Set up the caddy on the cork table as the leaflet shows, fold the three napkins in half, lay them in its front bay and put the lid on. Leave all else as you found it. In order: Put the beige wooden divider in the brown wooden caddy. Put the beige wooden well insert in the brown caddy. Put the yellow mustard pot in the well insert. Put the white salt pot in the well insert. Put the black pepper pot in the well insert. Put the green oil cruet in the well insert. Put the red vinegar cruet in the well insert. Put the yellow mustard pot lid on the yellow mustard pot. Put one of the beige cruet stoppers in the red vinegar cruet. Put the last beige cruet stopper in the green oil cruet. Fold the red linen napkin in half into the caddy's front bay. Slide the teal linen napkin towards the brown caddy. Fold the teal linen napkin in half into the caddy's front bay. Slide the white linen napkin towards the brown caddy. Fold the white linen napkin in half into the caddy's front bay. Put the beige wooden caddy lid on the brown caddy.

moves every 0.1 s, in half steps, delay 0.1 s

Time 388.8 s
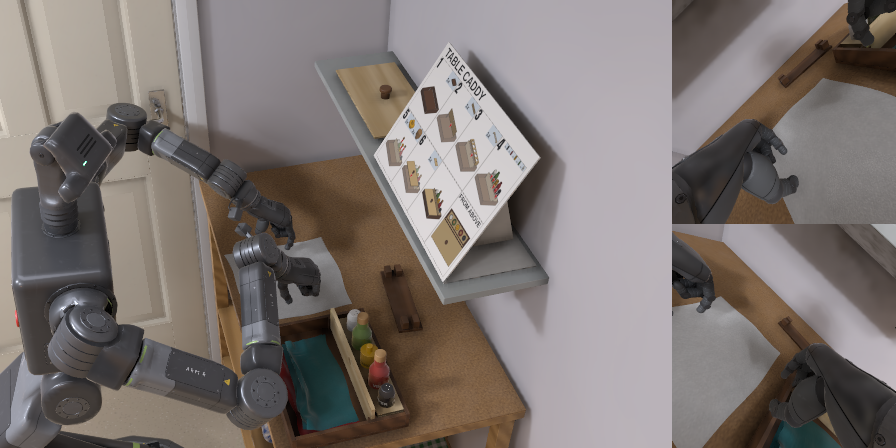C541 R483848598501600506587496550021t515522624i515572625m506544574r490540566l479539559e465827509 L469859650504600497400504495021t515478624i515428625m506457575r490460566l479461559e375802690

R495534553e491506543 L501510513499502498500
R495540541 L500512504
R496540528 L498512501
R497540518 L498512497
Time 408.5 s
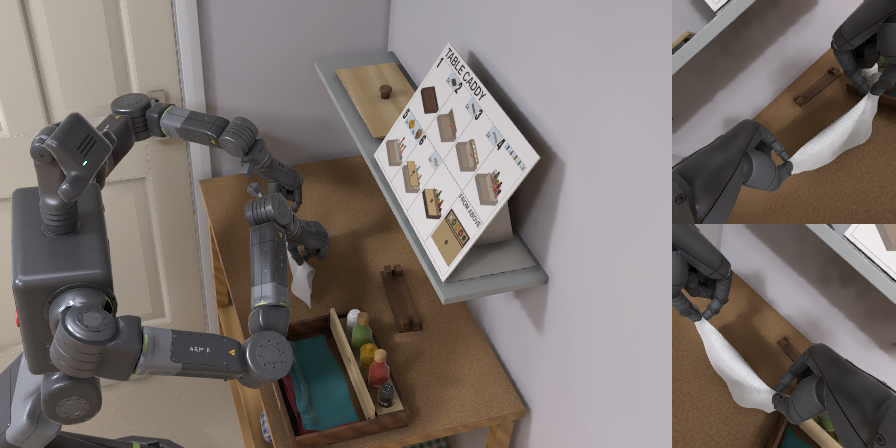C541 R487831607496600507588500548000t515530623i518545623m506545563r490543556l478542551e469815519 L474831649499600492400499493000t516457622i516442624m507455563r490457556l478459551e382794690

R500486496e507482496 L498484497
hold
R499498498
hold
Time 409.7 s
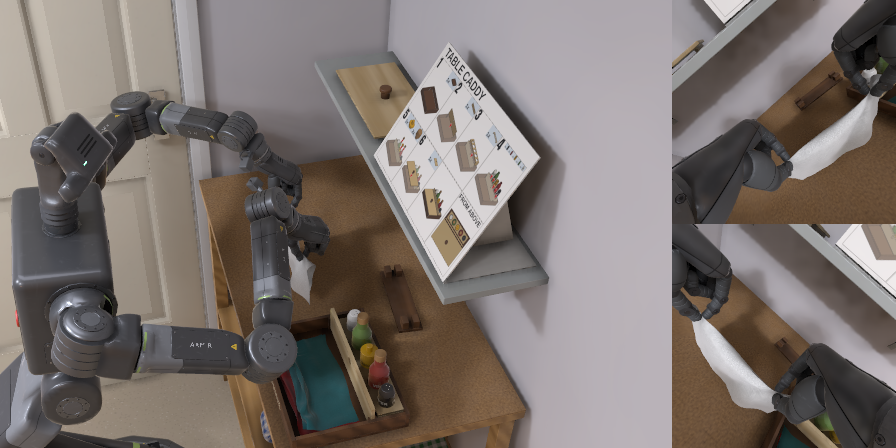C541 R487828607496600507588500548000t515530623i518545623m506545563r490543556l478542551e470812519 L474829649500600491400499493000t516457622i516442624m507455563r490457556l478459551e382794690

hold
hold
hold
hold
hold
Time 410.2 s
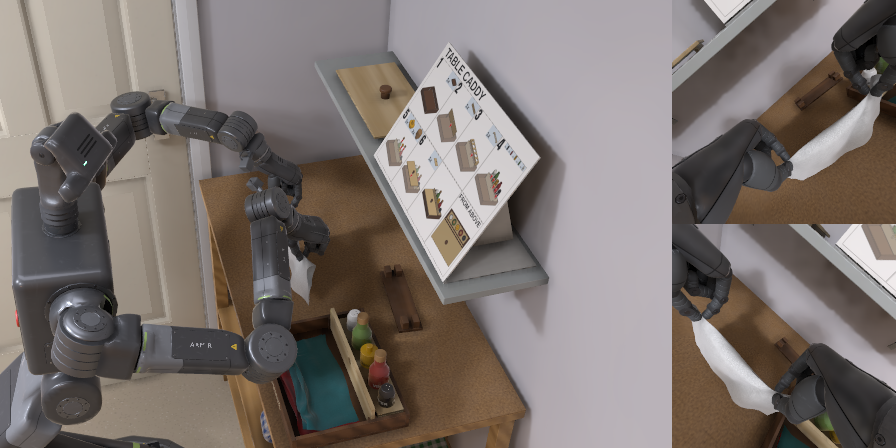C541 R487828607496600507588500548000t515530623i518545623m506545563r490543556l478542551e470812519 L474829649500600491400499493000t516457622i516442624m507455563r490457556l478459551e382794690

hold
R502488487 L499488487
R503480475e510482478 L499478475
R508470460e515468460 L500470458
R511468449e515470453 L502468447
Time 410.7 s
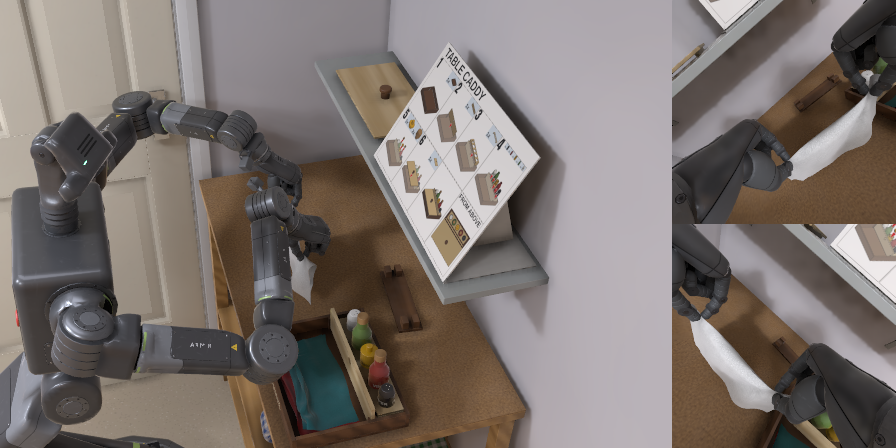C541 R488826603497600507588500548000t515530623i518545623m506545563r490543556l478542551e472809515 L474826645500600491400499492000t516457622i516442624m507455563r490457556l478459551e384793689

R514472442e509484450 L507472439
R513482438501500502500e505498447 L511480439
R515490437e501502445 L513490438
R515494434 L514496435
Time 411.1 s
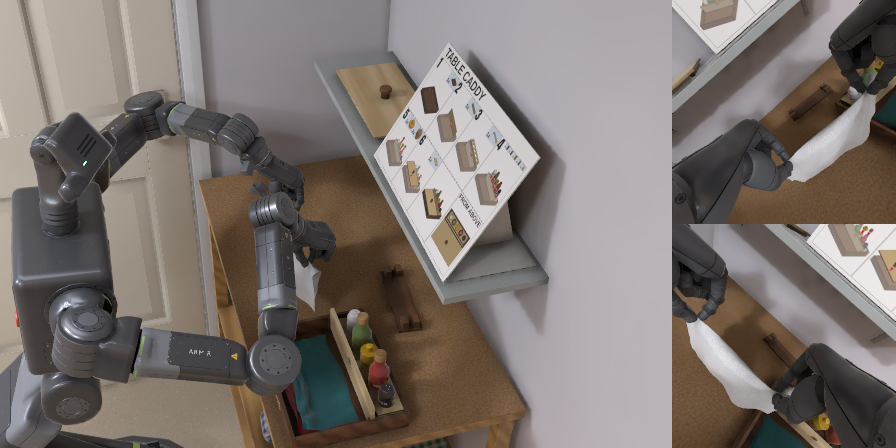C541 R491822594496600508588500548000t515530623i518545623m506545563r490543556l478542551e473807508 L476822635500600492400499492000t516457622i516442624m507455563r490457556l478459551e391792687

R515496434 L515496434
R517498433 L517498433
R517498433 L517498433
R517498433 L517498433e554492469
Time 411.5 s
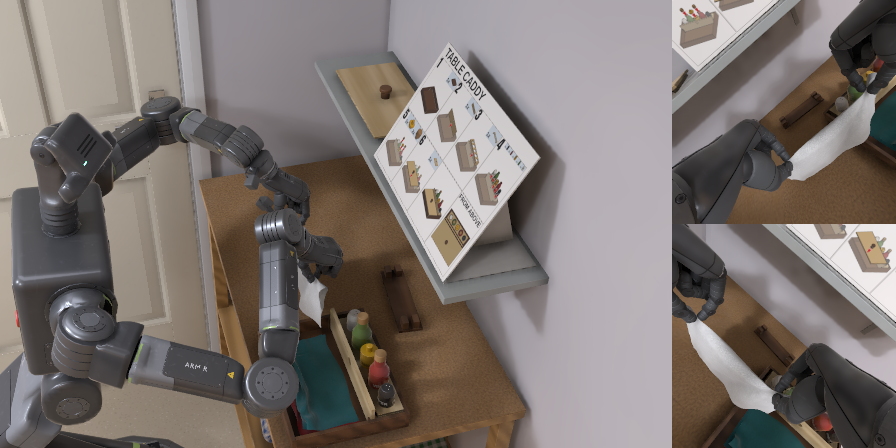C541 R495822580496600508588500548000t515530623i518545623m506545563r490543556l478542551e472809493 L480822621500600492400499492000t516457622i516442624m507455563r490457556l478459551e404792681

R517498433 L517498433
R515498434 L517498433
R517496436 L515498434
R517498436 L515498434
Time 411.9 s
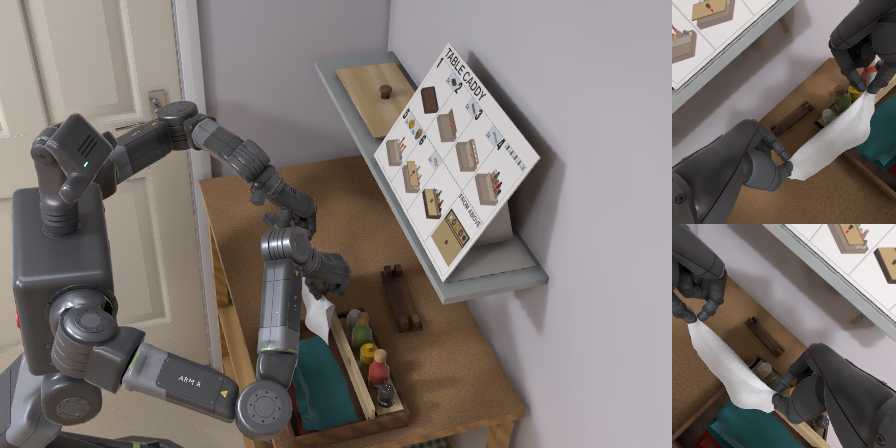C541 R499822567496600508588500548000t515530623i518545623m506545563r490543556l478542551e470810481 L484822608500600492400499493000t516457622i516442624m507455563r490457556l478459551e414791674

R517498436 L517498436
R515498434e478494441 L517498436
R517498436e477494444 L517498436
R517498436e476502449 L517498436
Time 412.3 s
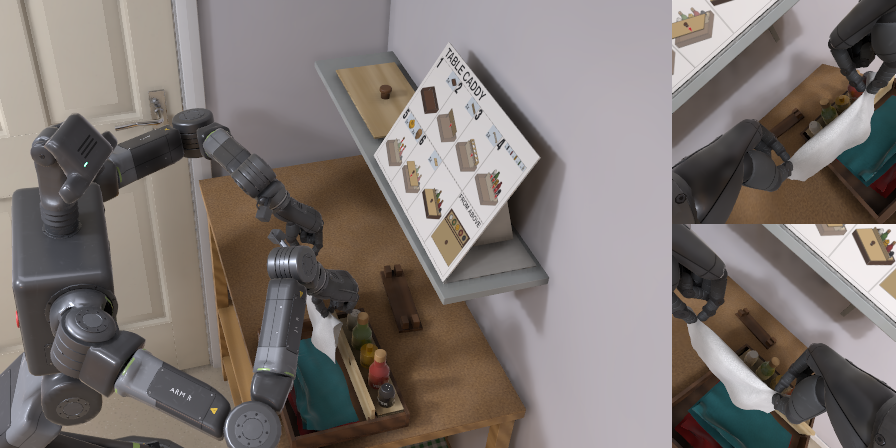C541 R502822554496600508588500548000t515530623i518545623m506545563r490543556l478542551e466809470 L487822596500600492400499492000t516457622i516442624m507455563r490457556l478459551e424790666

R517500436e474508455 L515500434
R518500435 L517500436
R520502438 L519504439
R521508442 L520510445
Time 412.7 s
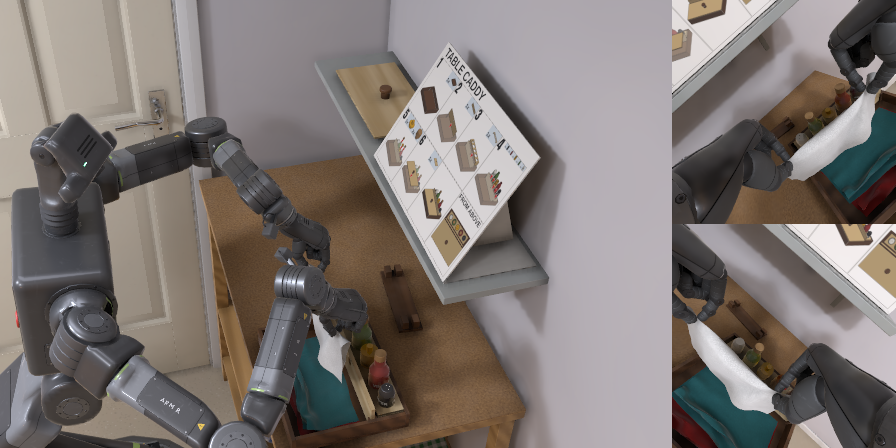C541 R506822543496600508588500548000t515530623i518545623m506545563r490543556l478542551e462810463 L491822585500600492400499492000t516457622i516442624m507455563r490457556l478459551e430790658

R523518453 L523518453
R523526462 L523528462
R524534474 L524534474
R520536483 L521538485
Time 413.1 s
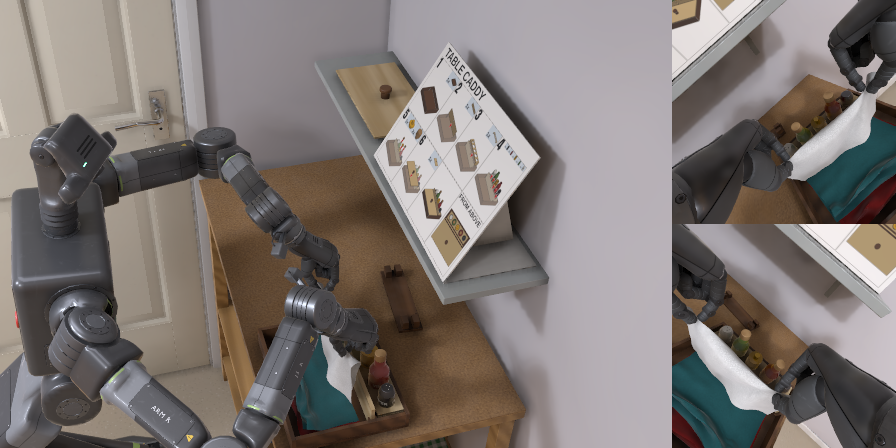C541 R511827533496600508588500548000t515530623i518545623m506545563r490543556l478542551e456811456 L496828575499600492400499493000t516457622i516442624m507455563r490457556l478459551e436792648

R515532493 L515532493
R509522499 L508522497
R503510501 L503510501
hold
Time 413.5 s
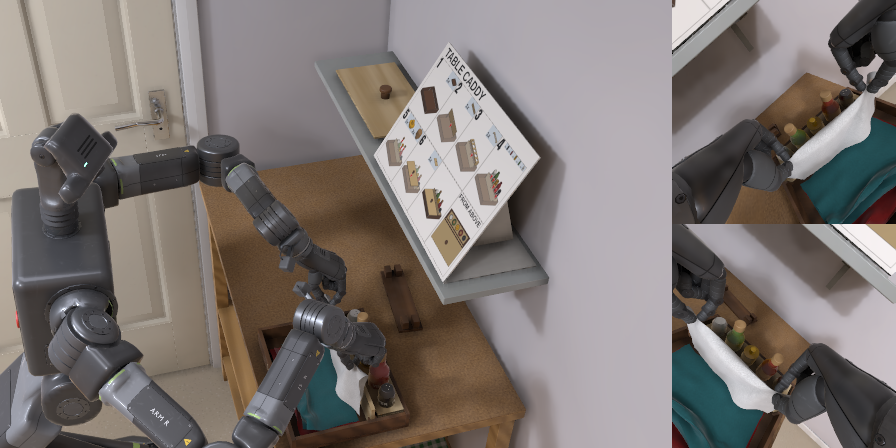C541 R514832532496600508588500548000t515530623i518545623m506545563r490543556l478542551e455813455 L499833574500600492400499493000t516457622i516442624m507455563r490457556l478459551e437794646

hold
hold
hold
hold
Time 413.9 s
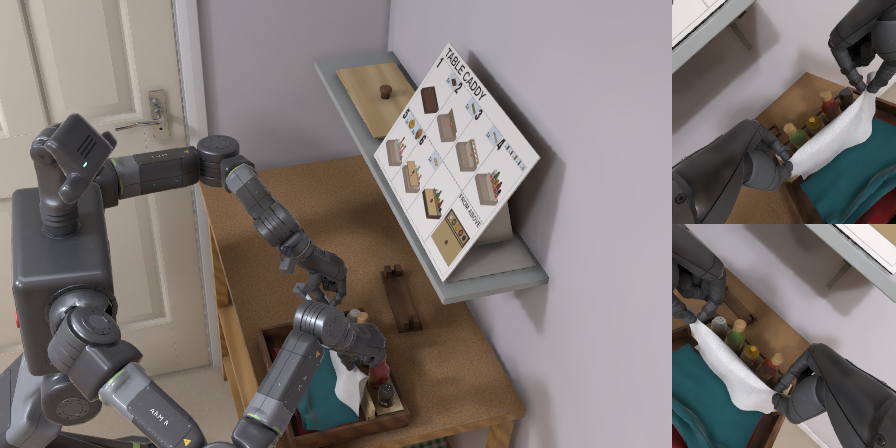C541 R514833532496600508588500548000t515530623i518545623m506545563r490543556l478542551e455813455 L499833574500600492400499493000t516457622i516442624m507455563r490457556l478459551e436794646

L497498502
R498496504 L496498505
hold
hold
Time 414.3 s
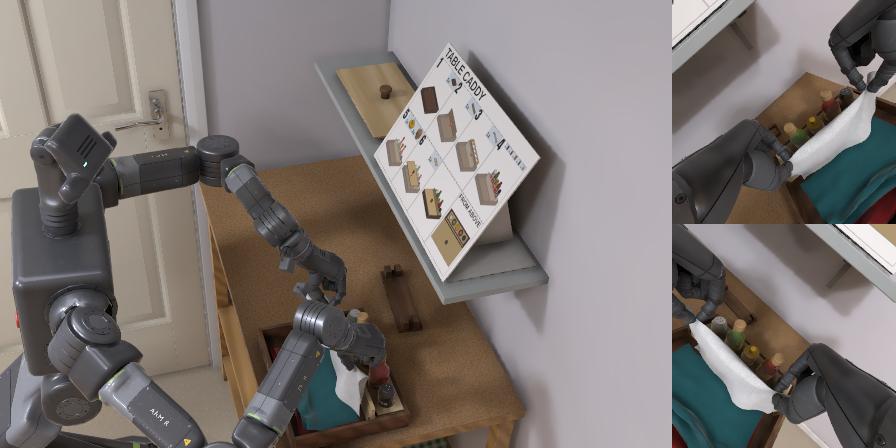C541 R514832533496600508588500548000t515530623i518545623m506545563r490543556l478542551e455813455 L499833575500600492400499492000t516457622i516442624m507455563r490457556l478459551e436794647

R497498502
hold
hold
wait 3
R502506503 L502504503
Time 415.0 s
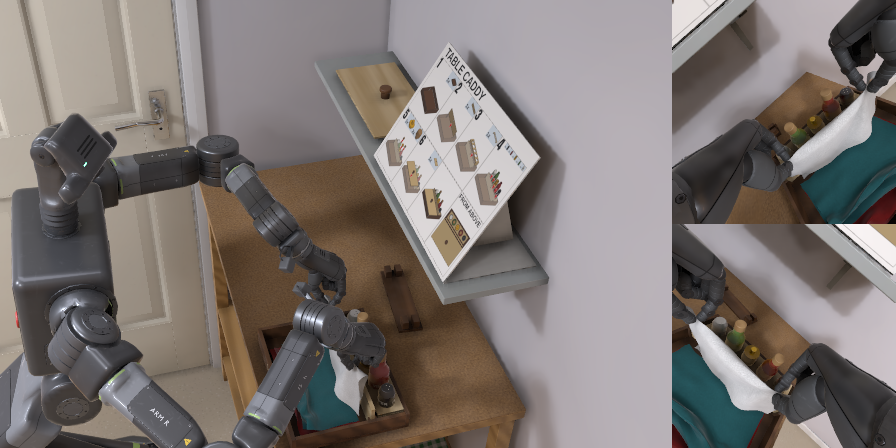C541 R514832533496600508588500548000t515530623i518545623m506545563r490543556l478542551e455813455 L499833575500600492400499493000t516457622i516442624m507455563r490457556l478459551e436794647

R508512505 L505512504
R508518505 L505518504
R501516502 L501518502
R490514499 L493516500
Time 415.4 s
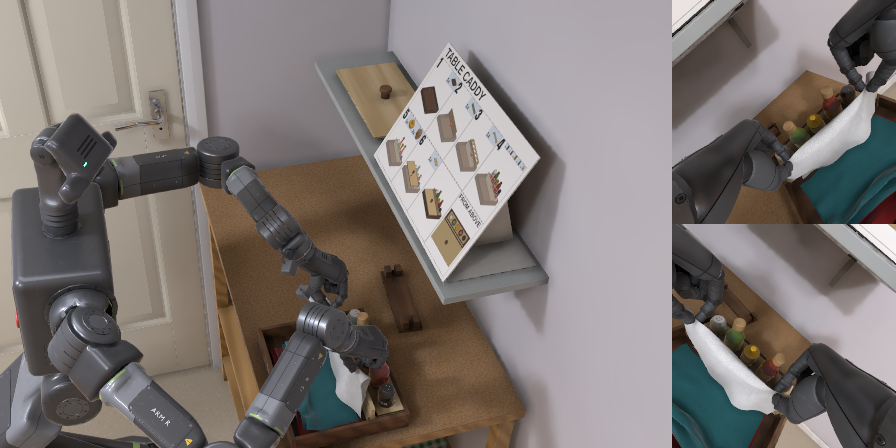C541 R515836533496600508588500548000t515530623i518545623m506545563r490543556l478542551e455814456 L500836575500600492400499493000t516457622i516442624m507455563r490457556l478459551e436796647

R481514495 L482514497
R471516495 L471516495
R464518492 L463518493
R459520490 L459520490
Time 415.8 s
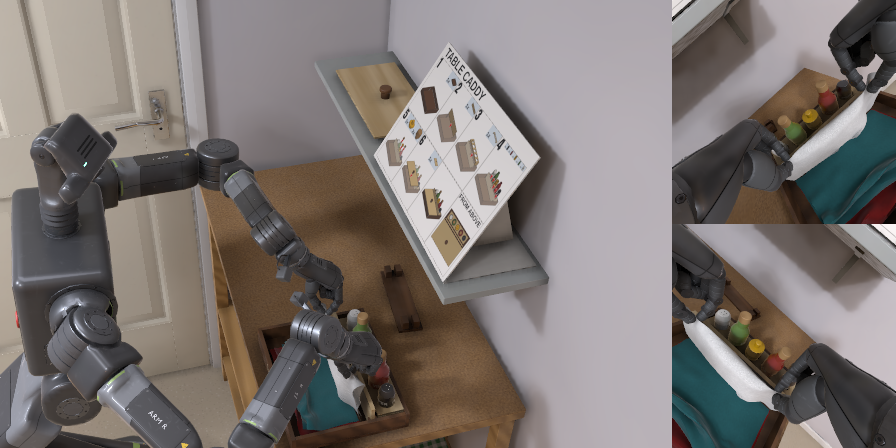C541 R511839532496600508588500548000t515530623i518545623m506545563r490543556l478542551e452815452 L495840574500600492400499493000t516457622i516442624m507455563r490457556l478459551e435798648

R459522490 L459520490
R459524490 L459524490
R461524491 L460526492e496524500
R463526493 L461528491
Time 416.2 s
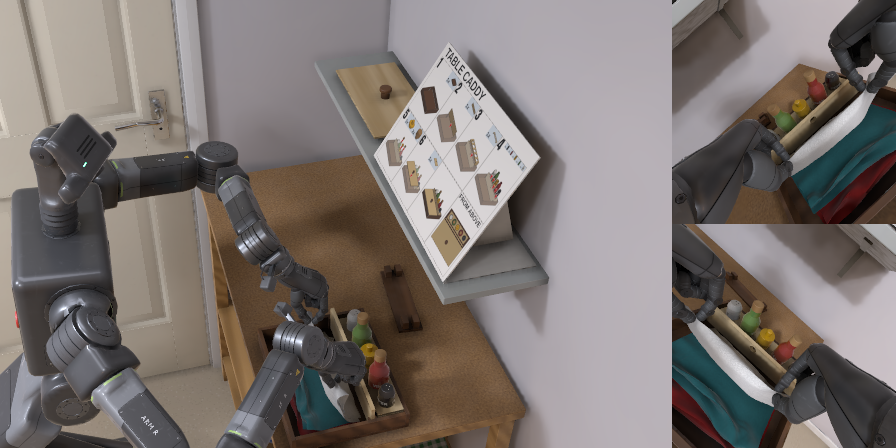C541 R503844530496600508588500548000t515530623i518545623m506545563r490543556l478542551e447816447 L488845571500600492400499492000t516457622i516442624m507455563r490457556l478459551e434801648

R464528492 L464528492
R464530492 L464530492
R466530491 L465528493
R468530494 L467530492
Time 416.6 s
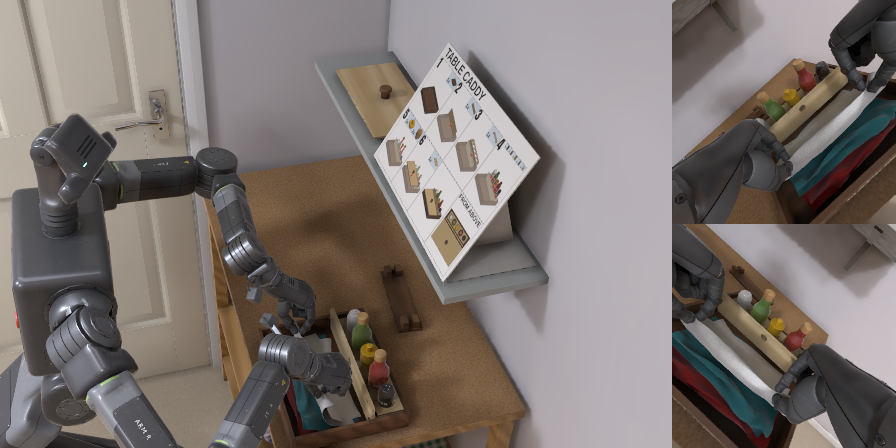C541 R497850528496600508588500548000t515530623i518545623m506545563r490543556l478542551e442816443 L481851570500600492400499493000t516457622i516442624m507455563r490457556l478459551e433806648

R471528495 L471528495
R475528494 L475528494
R478528495 L476528496
R481524495 L481524495
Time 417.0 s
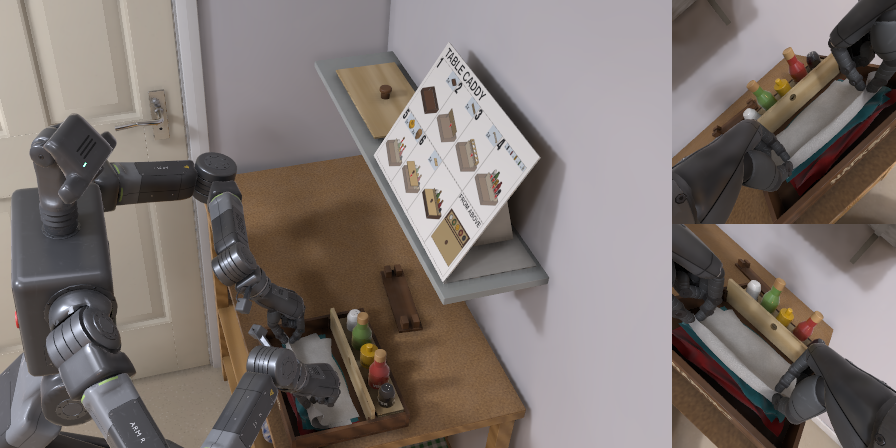C541 R492856526496600508588500548000t515530623i518545623m506545563r490543556l478542551e438816440 L477857568500600492400499493000t516457622i516442624m507455563r490457556l478459551e433809648

R485518498 L485520498
R490510499e496492493 L490510499
hold
hold
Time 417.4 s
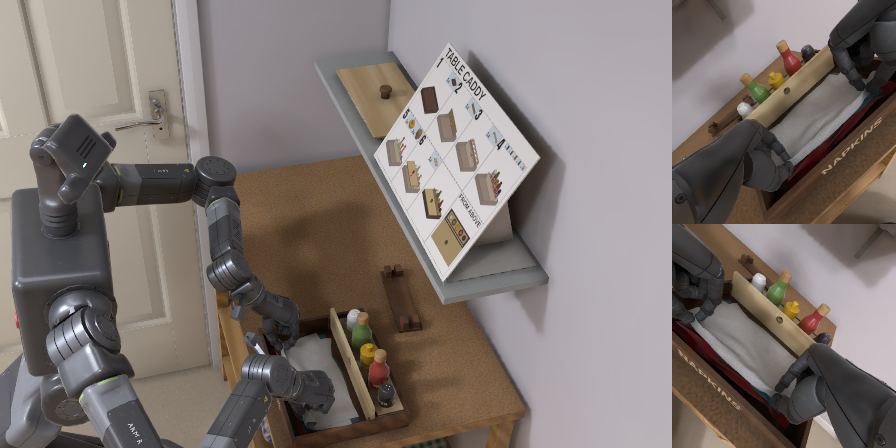C541 R490859526496600508588500548000t515530623i518545623m506545563r490543556l478542551e437815439 L475860568500600492400499493000t516457622i516442624m507455563r490457556l478459551e432811648

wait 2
Rt501505500i500502501m500500502r500499502l500499501 Lt500501500i500500501m500500502r500500502l500501501
Rt500502500i498511502m500499507r500499503l501499503 Lt499508502i499497501m500503505r500501504l500501503
Rt500500501i498517502m500500508r500498508l501498507 Lt499512502i499495501m499501509r500501506l501502507
Rt500498501i498516501m500500506r500499505l500499505 Lt499511502r500501504l501501504
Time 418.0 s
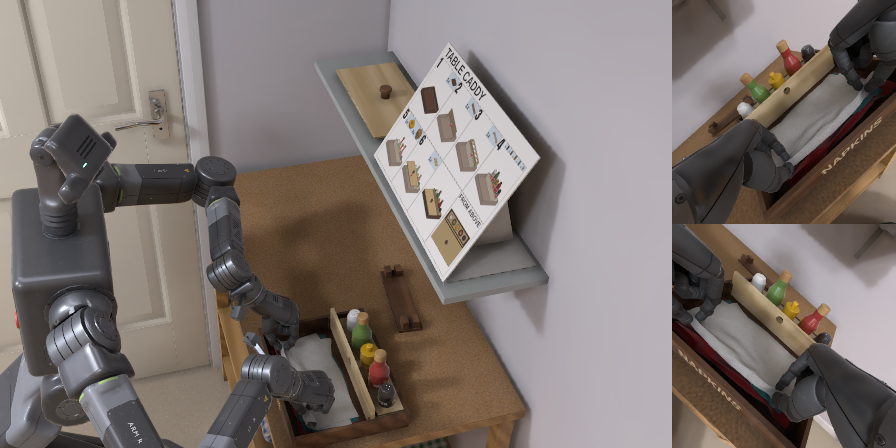C541 R490859526496600508588500548001t515532624i516554625m506544569r490541560l479540554e437815439 L475860568500600492400499493000t515463624i516439625m507457568r490458560l478460554e432811648

Ri499509501m500500505l500499503 Lm500499505
Rr500500502l500500502 Lm500500502r500500502l500500502
Rr500499503 Lm500500502l500501502
Rr500500502 Lr500500502l500500502
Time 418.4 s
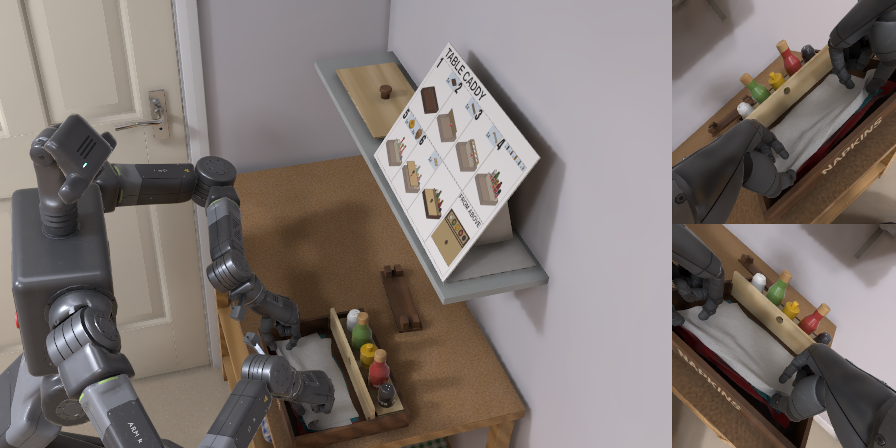C541 R490859526496600508588500548008t515530625i515563626m506544574r490541564l478539558e437815439 L475860568500600492400499493008t515469624i515437625m506457573r490459563l479461557e432811648

Rr500500502l500500501 Lr500500502l500500502
hold
Lr500501501
Rl501500501 Lr500501501
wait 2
R498492501 L498494501
R498486501 L498488501
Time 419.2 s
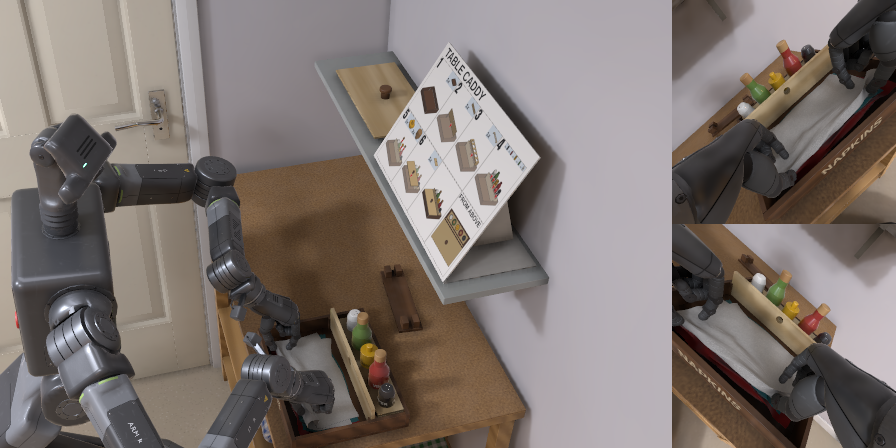C541 R490859526496600508588500548008t515530625i515563626m506544574r490540566l479540560e437815439 L475860568500600492400499493008t515470624i515437625m506456574r490460566l478461560e432811648

R496478500 L496478500
R493472500 L496472500
R493464500 L493464500
R494458501 L493458500
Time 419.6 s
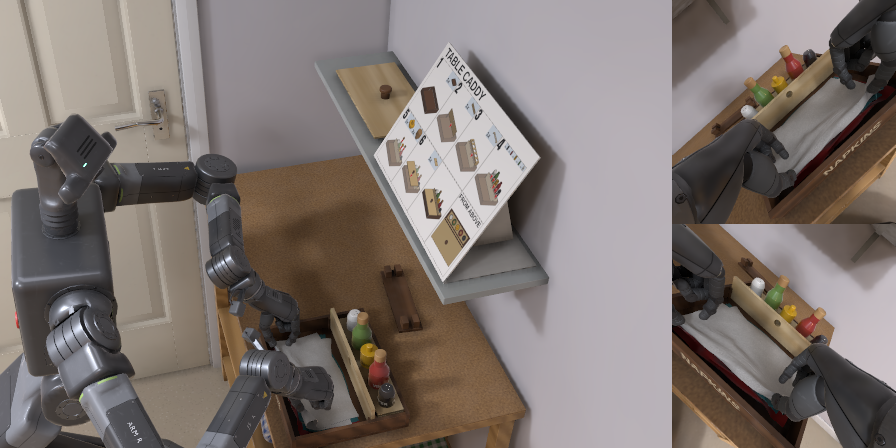C541 R490854526496600508588500548008t515530625i515563626m506544574r490540566l479540560e437814438 L474855568500600492400499493008t515470624i515437625m506456574r490460566l478461560e433808648

R494456501 L494454499
R496454500 L496456500
R497460499 L497462499
R498468501 L497470502
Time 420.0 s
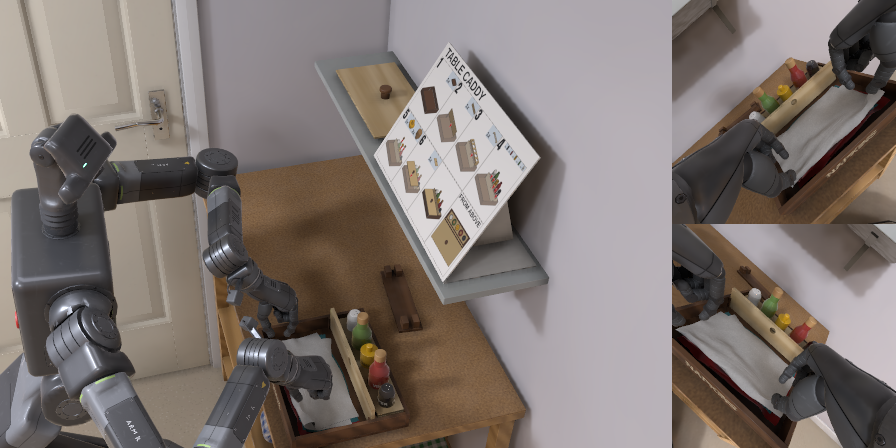C541 R489846525496600508588500548008t515530625i515563626m506544574r490540566l479540560e439811438 L474847567500600492400499492008t515470624i515437625m506456574r490460566l478461560e434804648

R497482502 L498480501
hold
hold
hold
